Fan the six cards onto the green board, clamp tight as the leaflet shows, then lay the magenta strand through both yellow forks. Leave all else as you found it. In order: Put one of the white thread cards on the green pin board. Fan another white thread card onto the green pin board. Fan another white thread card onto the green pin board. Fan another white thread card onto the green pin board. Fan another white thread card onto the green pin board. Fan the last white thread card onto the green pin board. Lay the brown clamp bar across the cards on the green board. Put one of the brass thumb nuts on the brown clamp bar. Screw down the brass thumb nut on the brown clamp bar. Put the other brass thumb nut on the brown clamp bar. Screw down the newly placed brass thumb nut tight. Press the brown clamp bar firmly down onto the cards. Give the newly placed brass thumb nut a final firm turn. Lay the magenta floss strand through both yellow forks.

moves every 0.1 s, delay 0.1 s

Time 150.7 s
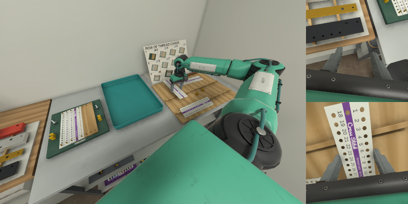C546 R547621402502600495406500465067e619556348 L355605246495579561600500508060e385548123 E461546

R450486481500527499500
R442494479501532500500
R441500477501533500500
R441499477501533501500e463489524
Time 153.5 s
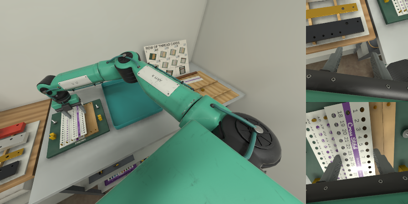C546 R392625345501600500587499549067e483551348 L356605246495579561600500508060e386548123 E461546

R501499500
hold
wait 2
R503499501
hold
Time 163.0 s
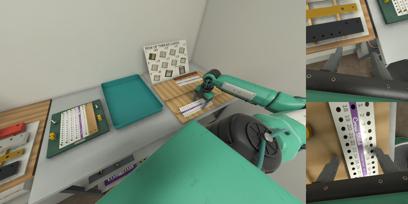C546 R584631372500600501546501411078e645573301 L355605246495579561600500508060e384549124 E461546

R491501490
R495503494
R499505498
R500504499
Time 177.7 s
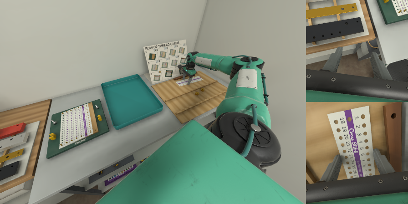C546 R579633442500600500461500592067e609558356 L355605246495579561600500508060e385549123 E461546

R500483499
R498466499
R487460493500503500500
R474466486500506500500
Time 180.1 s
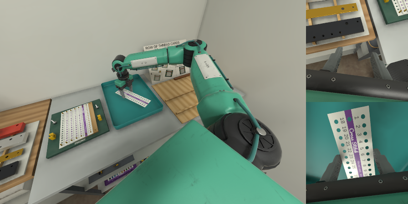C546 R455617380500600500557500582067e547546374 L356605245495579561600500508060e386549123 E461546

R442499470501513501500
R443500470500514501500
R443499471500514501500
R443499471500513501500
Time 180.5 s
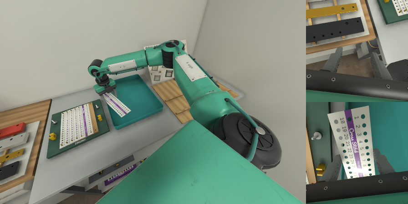C546 R430617368500600500573500569067e522547370 L356605245495579561600500508060e386549123 E461546

R443499471501513501500
R445500471501513500500
R453503476501512500500
R464508481500509501500
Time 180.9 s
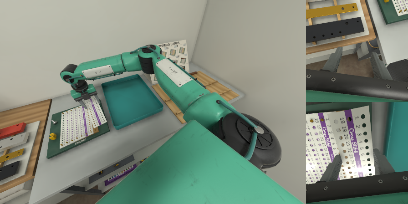C546 R407618356501600501584499554067e499549360 L356605246495579561600500508060e386549123 E461546

R480515490500505501500
R492518496
R499512499
R501504500
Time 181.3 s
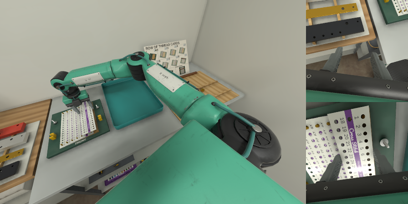C546 R401625353500600500587499550067e492553356 L356605246495579561600500508060e386549123 E461546

hold
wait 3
R502498500
R503498501
hold
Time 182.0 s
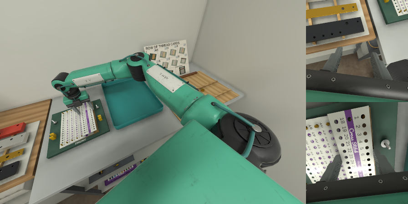C546 R401625353500600501587499550067e493553356 L356605246495579561600500508060e386549123 E461546

hold
hold
R502501499
R502504499500500501500
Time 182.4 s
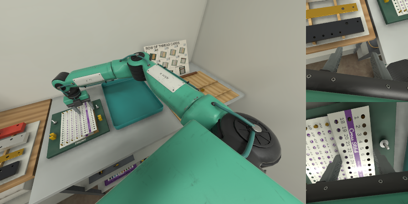C546 R401625353500600501587499550067e493553356 L356605246495579561600500508060e386549123 E461546

R502507499
R502507499500500500510
R502504499500500500508
hold
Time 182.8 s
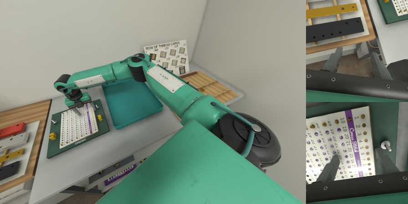C546 R401628353500600501587500550076e493555356 L356605246495579561600500508060e386549123 E461546

hold
hold
hold
R501483500
R504468501
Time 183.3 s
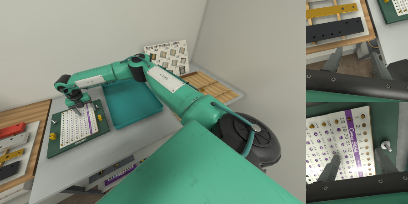C546 R401626353500600501587500550075e494554357 L356605246496579561600500508060e386549123 E461546

R518464508501504501500
R534473516502508500500
R548484524503511500500e543483522
R556494527504512500500e549485522
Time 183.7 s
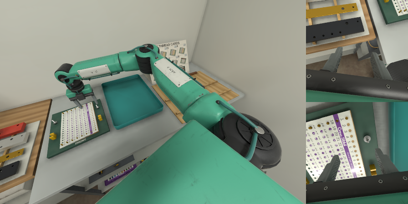C546 R413614359499600504591499541075e506545364 L356605246496579561600500508060e386549123 E461546

R560499528504513500500
R560499528504513500500
R560499528505514500500
R561499528505514500500
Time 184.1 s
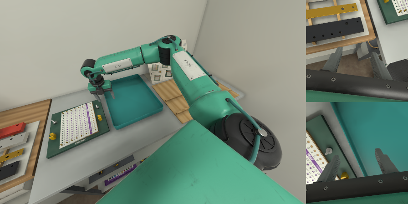C546 R438613371500599511597498523075e530541371 L356605246495579561600500508060e386549123 E461546

R561500528504513500500
R560500529504513500500e554496504
R560499529504513500500
R559499528504513500500
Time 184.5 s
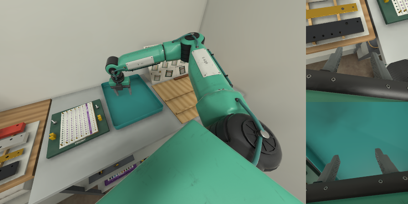C546 R463614383501599517600498503075e554540373 L356605245495579561600500508060e386549123 E461546

R560499528505513500500
R560499528505514500500
R559499530505514500500e549502490
R557499531504513500497
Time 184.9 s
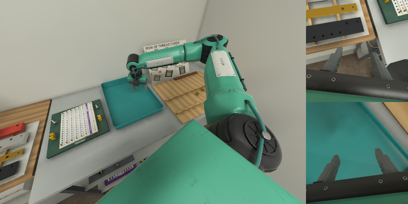C546 R488613395505597523598499483075e576541370 L355605246495579561600500508060e385549123 E461546

R557499533504513499497
R556499534504513499497
R556499535504513498500e530505488
R555499536504513497496
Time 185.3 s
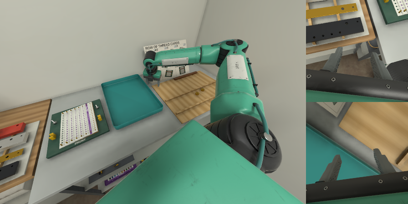C546 R513613410511596527593499464069e593544365 L355605246495579561600500508060e385549123 E461546

R554498537504513497500
R554499538504513496496
R553499539504513496500
R552499539504513497496e509503495
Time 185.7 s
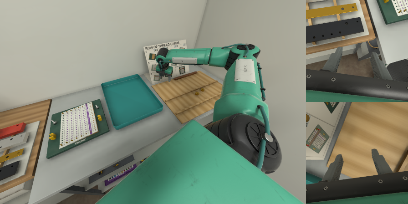C546 R535613426521594529585497447061e601548361 L355605246495579561600500508060e385549123 E461546

R552498539504513497500e505500497
R552498539504513497496e502501499
R553498539504513497500e499502501
R553499540505513497496e495500503
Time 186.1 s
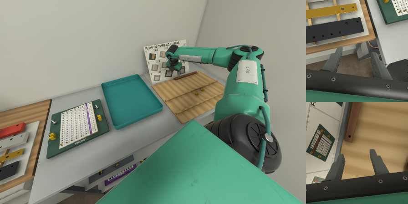C546 R558613443530591528572497431053e603548359 L355605246495579561600500508060e385549123 E461546

R552498540505513497500
R551497539504513496496
R551497539504513496500
R550498538505512497497
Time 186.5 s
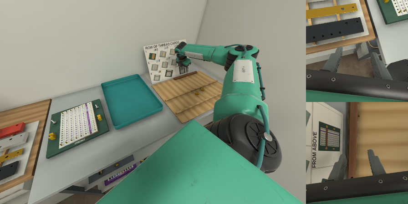C546 R581613460540588526557498418045e598548362 L355604246495579561600500508060e385549123 E461546

R543502532504511497500
R532507524503509498500
R518513515503505499500
R508516507
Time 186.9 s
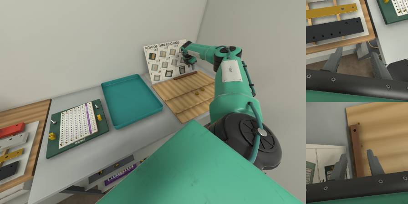C546 R596616470545586523546500411042e588552367 L355605246495579561600500508060e385549123 E461546

R502511502
hold
R499499499
hold
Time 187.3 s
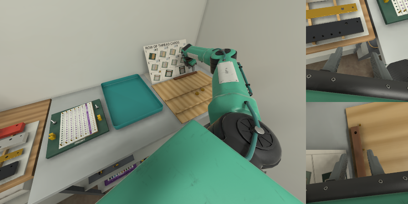C546 R596619471545586524546501411042e587554368 L355605246495579561600500508060e385549123 E461546

hold
hold
R499499499
R498499498
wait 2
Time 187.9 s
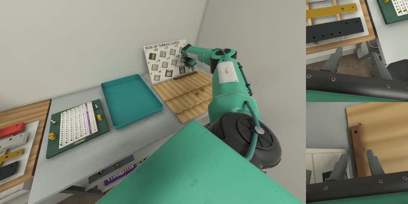C546 R595619471545586524546501411042e587554368 L355605246495579561600500508060e385549123 E461546

hold
R501508499499501499495
R501517498499501499494
R501519498
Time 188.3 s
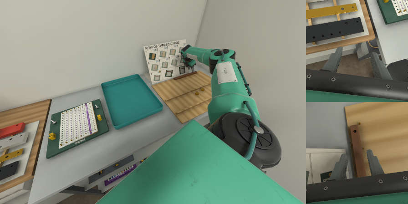C546 R596623471546586523545499411036e585556368 L355605246495579561600500508060e385549123 E461546

R502515498
R501513498
R500511499
R500506499
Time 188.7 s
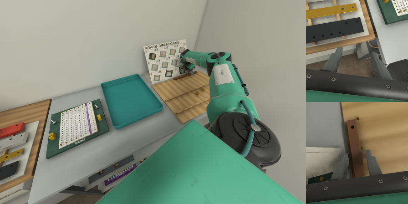C546 R596629471546586523545499411036e584559369 L355605246495579561600500508060e385549123 E461546

hold
hold
R500499499500501500476
R500499499
hold
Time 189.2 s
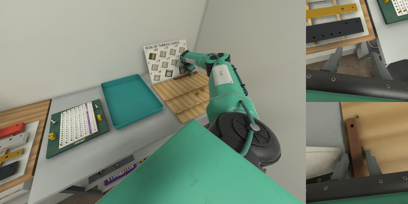C546 R596630471547586523545499411022e584559369 L355605246495579561600500508060e385549123 E461546

hold
hold
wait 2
R500482499
R498465497500499500500e509480497 Le499500501
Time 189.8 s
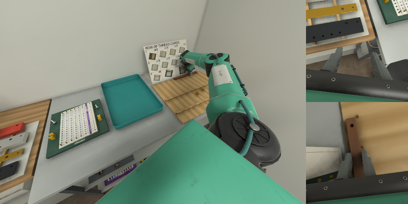C546 R596628470547585523545499411021e584558369 L355605245495579561600500508060e385549123 E461546

R487460490501494501500
R475467480500488501500
R461481470500482500500
R451493464500478500500
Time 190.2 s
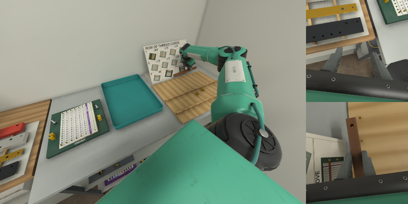C546 R586615464542585531559500419021e598550363 L355605246495579561600500508060e385549123 E461546

R446499461499477500500
R445499460499476500500
R444499460499475501500e515500490
R445500459499476501500e510499493
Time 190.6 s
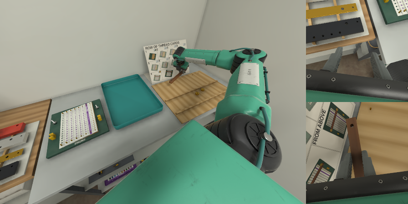C546 R563615448529585543583500444021e608550356 L355605246495579561600500508060e385549123 E461546

R445500460500476500500e507500495
R445500460500475500500e501500499
R443500460499475501500
R443500460499476501500
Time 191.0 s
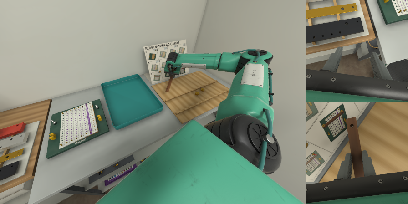C546 R539615431512585551597500477021e610550355 L355605246495579561600500508060e385549123 E461546

R443500461499476500500
R442500462499475500500e485493510
R441500463499475500500e479492513
R441500463500475501500e476493514
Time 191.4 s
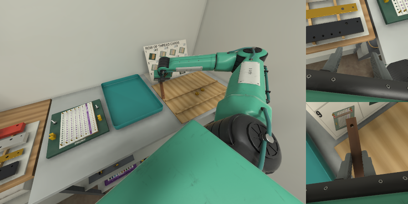C546 R514615416494585552599499512021e604548359 L355605246495579561600500508060e385549123 E461546

R441500463500475501500e472493515
R441500464500475501500e470490515
R441500464499475500500e464492516
R441499464499475500500e464491515
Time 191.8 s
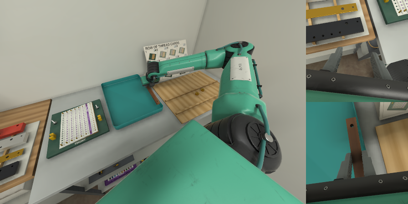C546 R489615401476585546589499547021e591544365 L355605246495579561600500508060e385549123 E461546

R441499464499475501500e461491514
R441499465500475501500e457492513
R441499465500475501500e455495512
R441500466500476501500e452495510
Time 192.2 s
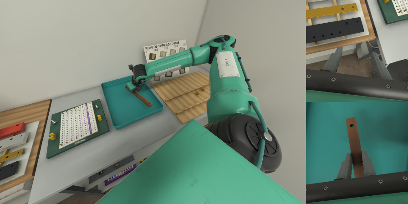C546 R463615386461585534566499575021e574541371 L355605246495579561600500508060e385549123 E461546

R441499467500476501500e451497508
R440499467500475500500e449498506
R441499468500476500500e447499503
R440499470500476501500e446501500
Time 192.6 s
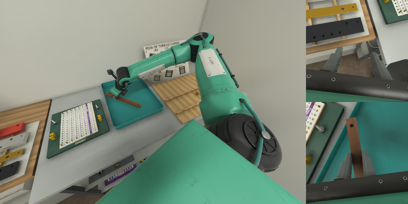C546 R438615372452586519535499594021e552540373 L356605246495579561600500508060e385549123 E461546

R440499471500476501500e445503497
R440499471500476501500
R440498471500476501500
R440499472500476501500
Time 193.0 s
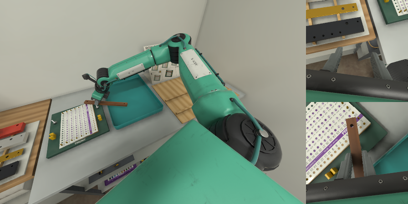C546 R412615359448586501500499600021e529542371 L356605246495579561600500508060e386549123 E461546

R441499472500476501500
R442499472500476501500
R444499473500477501500
R448500475500478501500
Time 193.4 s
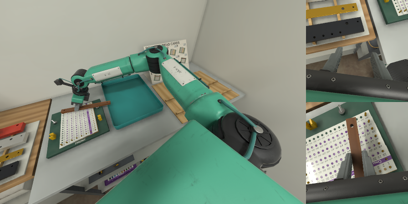C546 R386615347451585482465500594021e505553364 L356605246495579561600500508060e386549123 E461546

R462504482501484501500
R478508489500491501500
R491505495500496501500
hold
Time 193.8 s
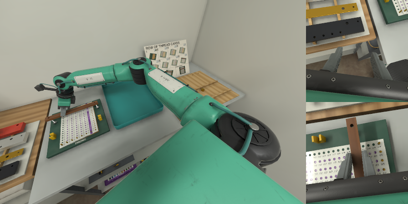C546 R375618342454585474450499586021e493560356 L356605246495579561600500508060e386549123 E461546

hold
hold
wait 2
R502499501
R503499501
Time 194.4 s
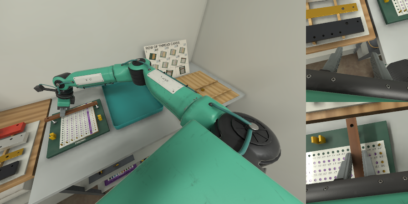C546 R375618342454585474450499586021e493560356 L356605246495579561600500508060e386549123 E461546

hold
hold
hold
R502501499501501499500
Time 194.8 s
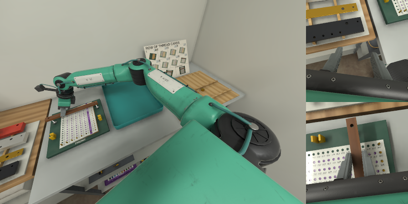C546 R375618342454585474450499586021e493560356 L356605246495579561600500508060e386549123 E461546

R503503498501502499500
R502504498501502499500
R502503500
R502504500
